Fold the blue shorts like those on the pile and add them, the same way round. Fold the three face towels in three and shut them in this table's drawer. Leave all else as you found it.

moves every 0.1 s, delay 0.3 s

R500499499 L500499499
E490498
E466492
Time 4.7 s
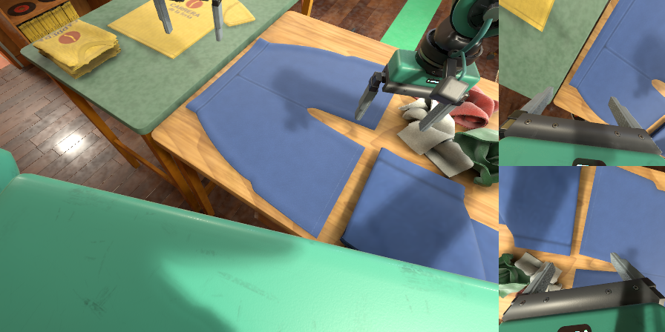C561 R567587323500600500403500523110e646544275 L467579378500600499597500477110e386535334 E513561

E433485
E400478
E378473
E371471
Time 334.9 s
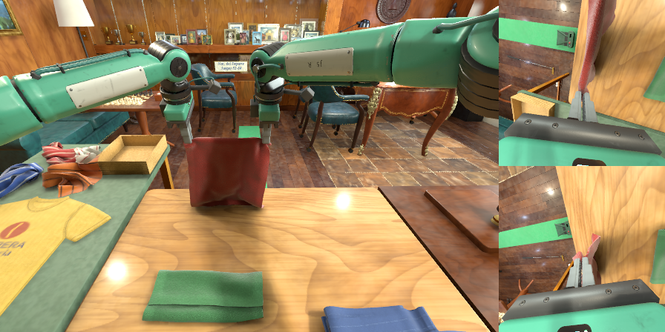C532 R510573396500597524501524403004e573507313 L456575394500597524501524403004e391533314 E500532

R501514481 L501514481499501500500
R501514480499500500500 L501514480499501500500
R501514479 L500515480498500500500
R501514480498500500500 L500514480
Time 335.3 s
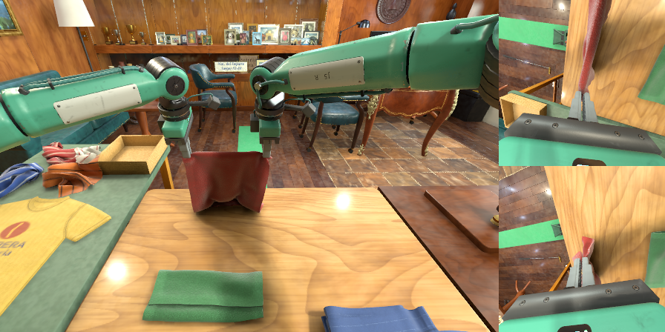C532 R510580388500597523501523403004e577506311 L456582386500597523501523403004e386535311 E500532

R501514480 L500514480
R501513479 L500514480498500500500
R501513479499501500500 L501514479
R501513479 L501513479e493503496
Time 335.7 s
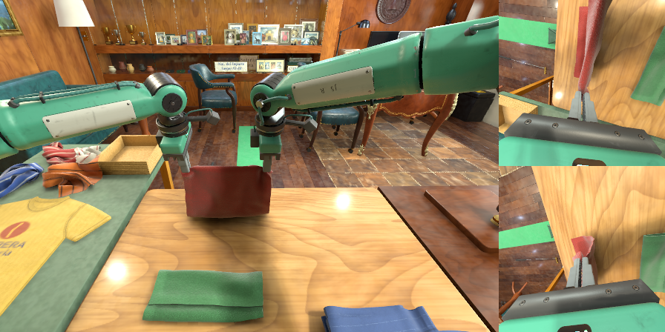C532 R510587379500598521501521402004e579505310 L456589377500598522501522402004e381538309 E500532

R501513479498500500500 L500513479499500500500
R501513479 L500513479
R501514479 L500514480498500501500
R501513480499500500500 L501514480498501501500
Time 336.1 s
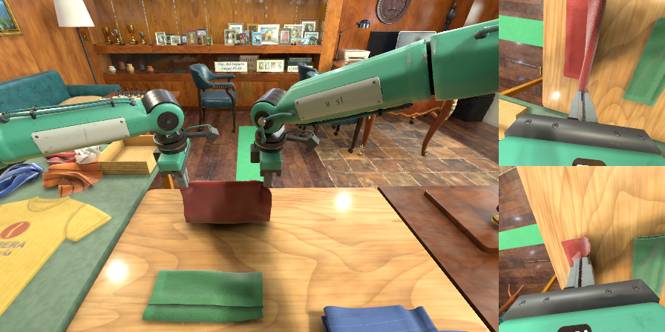C532 R510594370500598520500520402004e581504309 L456595368500598520501520402004e377540307 E500532

R501513480498500500500 L501514480
R501514480 L501514480499500500500
R500514479499500500500 L501513480
R500514479499500500500 L500514480499500500500e495504497
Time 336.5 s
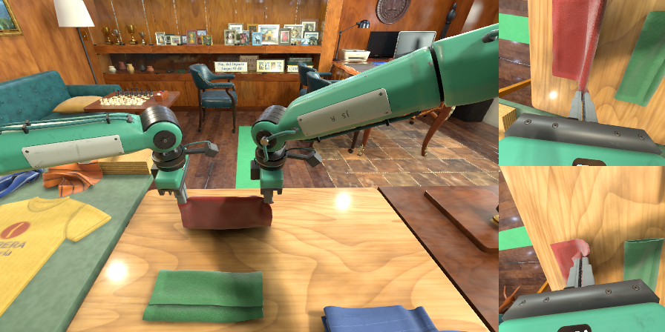C532 R510599363500598518500518402004e581503309 L456601361500598518501518402004e374543306 E500532

R501514479498500500500 L500514479498500500500e495504497
R501514480 L501514480e496505498
R501514480 L501515480498500500500
R501513481499500500500 L501514481
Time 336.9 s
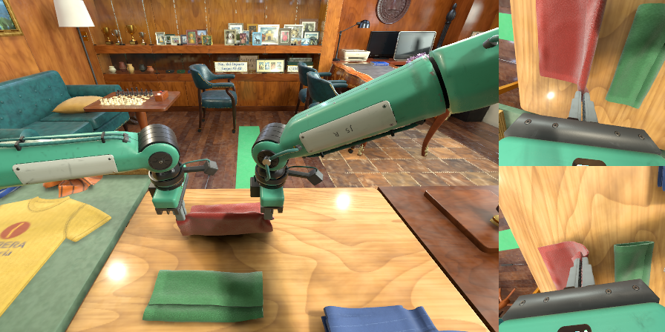C532 R510607353500599516501516401004e581503308 L456608351500599516501516401004e372545304 E500532

R500511484 L500511484
R501508488499500500500 L500507488499501500500
R501504493 L500504493
L501501497
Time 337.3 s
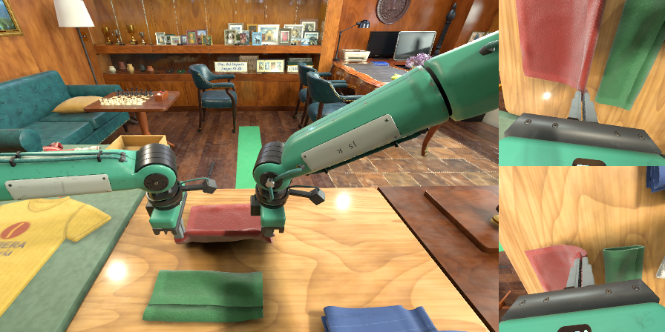C532 R510612346500599515501515401004e579502309 L456614344500599515501515401004e370547303 E500532

hold
hold
hold
hold
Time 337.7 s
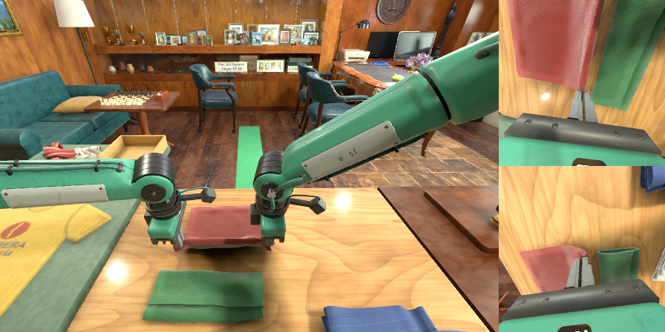C532 R510614344500599514501514401004e579502309 L456615342500599514501514401004e370548303 E500532

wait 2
R501501501498500500500 L500501501499499501500
R500503504497499500500 L499503503498498501500
R500506508497499501500 L499507505497498500500
R500508510497499501500 L499509507497498500500
R501510510497499500500 L499509508497499500500
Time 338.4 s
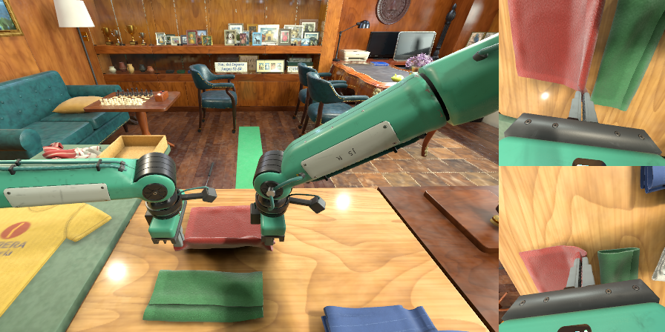C532 R510615346500599512502512401004e579504310 L456617343500599512502512401004e370549304 E500532

R501510510498499500500 L499509508498499500500
R500510510498499500500 L499510508498499500500
R500510510498499500500 L500510508498499500500
R501510509498499500500 L500510508498499500500
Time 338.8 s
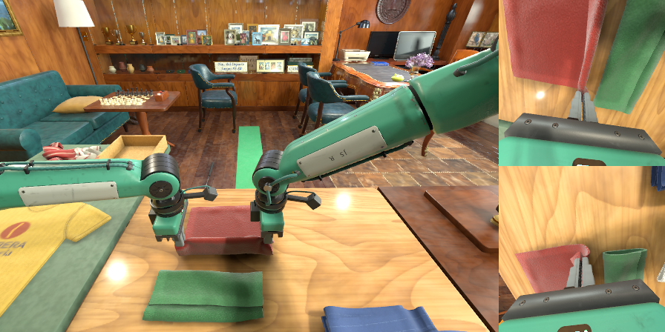C532 R510619350499600508503508400004e580510314 L455621347500600508504508400004e371551305 E500532

R501510509497499500500 L500510507498499500500
R501511508497499500500 L499510506497499500500e506502505
R500512507497499500500 L499511506497499500500e507505506
R501512507498499500500 L500512505498499501500e505507505
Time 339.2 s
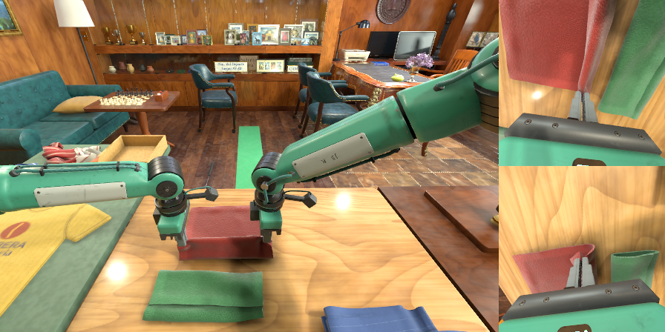C532 R510623354499600504504504400004e579516317 L455625350500600505505505400004e373554307 E500532

R501512506498499500500 L500513504498499501500e505507505
R501510503 L500510503
R501507502 L500507501
R501504500 L500504499500500500500
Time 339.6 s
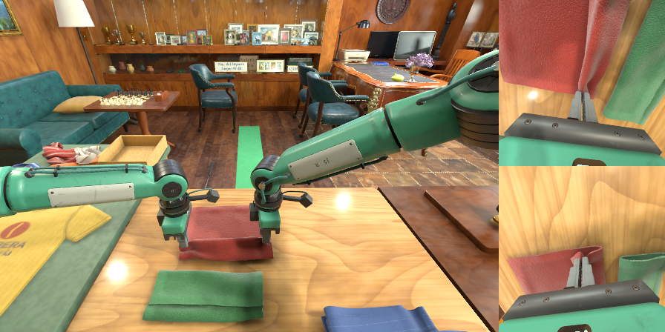C532 R510629358499600500506500400004e578522320 L455631353499600500507500400004e375556309 E500532

hold
hold
R501498499 L500498499502500500500
R501496499502499499500 L500496499505500500500
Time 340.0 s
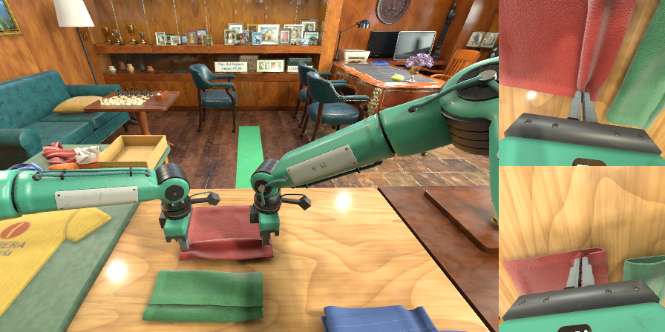C532 R509631358499600500506500400004e578523322 L455633353500600500507500400004e376557309 E500532

R502493498503499499500 L500493499509500500500
R502492498504500499500 L500491499511500500500
R501492499505500500500 L500491500512500500500
R501493500505499500500 L500493500512500500500
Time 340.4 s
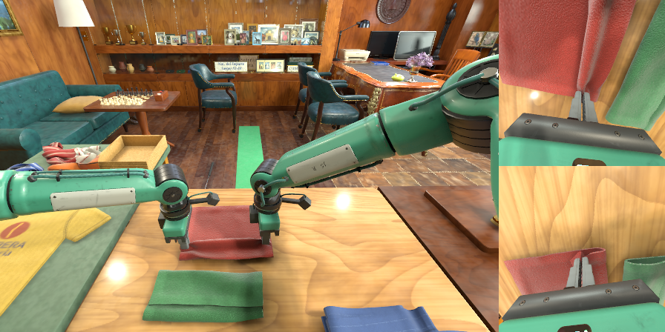C532 R510630358500600502507502400004e577521321 L455632353500600507507507401004e374556308 E500532

R501493501505500500500 L500494501512500500500
R501494501504500500500e494491496 L501494501512500501500
R501495500504500500500e493491496 L500494501512500501500
R501495500505500500500e495494497 L500495500512500500500
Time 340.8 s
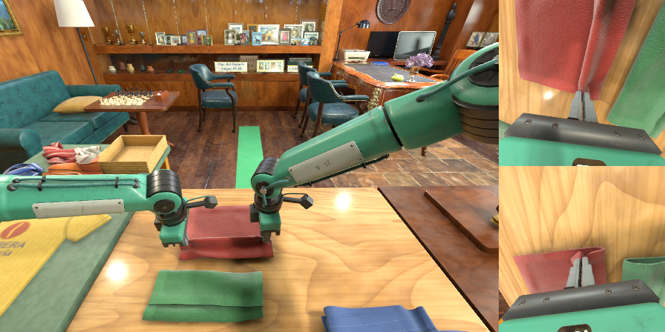C532 R510627359500599510507510401004e577517319 L455628354500596527507527404004e371555305 E500532

R501495501504500500500 L500496500510500500500
R501496501503500500500 L500497500507500501500
L501498500504500501500
hold
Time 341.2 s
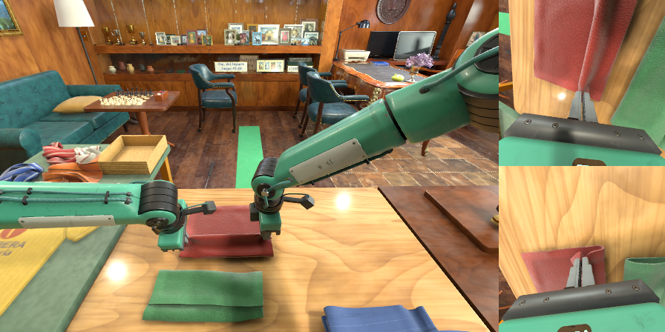C532 R510625359500599515507515401004e575513317 L455627354500591540507540409004e369555304 E500532

hold
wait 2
R501501499 L500500499502500500500e500498500
R501502500501500500500 L500501500505500500500
R501504500502500500500 L500502501509500500500
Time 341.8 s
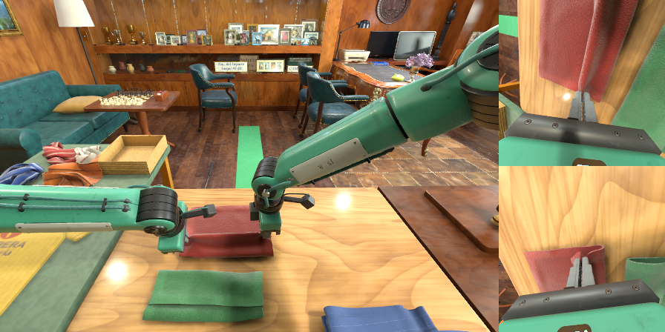C532 R510625359500599517507517402004e575513316 L455626355500590544507543410004e369555304 E500532

R501505500502500500500 L500504500511500500500
R500506499 L499505500510499501500
R501507498501500499500 L499506499508499501500
R501508497 L500507497506500500500
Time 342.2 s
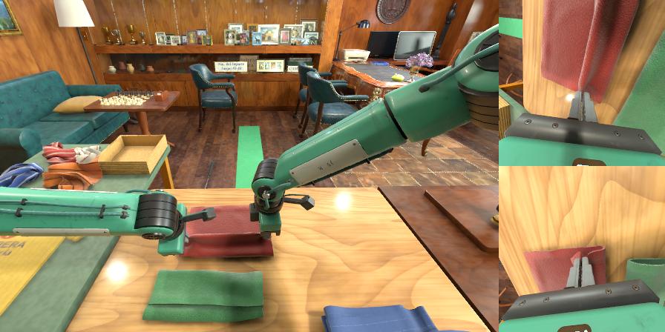C532 R510627360500598518507518402004e574513317 L455628355500585553507553416004e368556303 E500532

R501507496500500500500 L501506495504500500500
R501505494499500500500 L500504493
R502504492499500500500 L500503492
R501503491498500500500 L500503490
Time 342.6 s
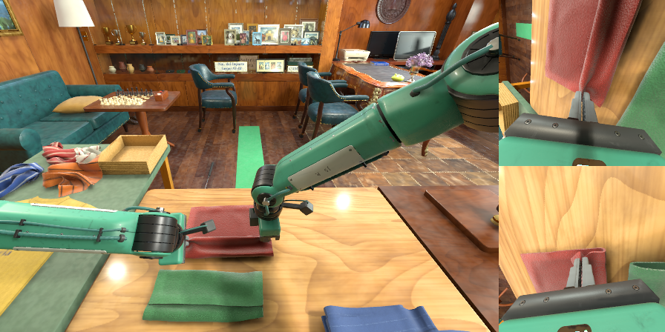C532 R510630359501598519507519402004e572514318 L455630354500580560507560420004e368560303 E500532

R501502492497500500500 L501502490498500500500
R501501494 L501501492
R501500495498500500500 L500500494498500500500
R501500497 L500500496
